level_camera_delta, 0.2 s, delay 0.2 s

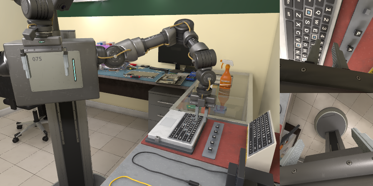R -312 165 673, 0 100 0, -97 0 -26, 110. L 289 440 874, -1 100 0, 89 1 -46, 27. Base. Camera 1304, 0 33 94, 100 1 0

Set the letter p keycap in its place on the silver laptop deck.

R501500500500500500500 L578524495500500500500 B500500500
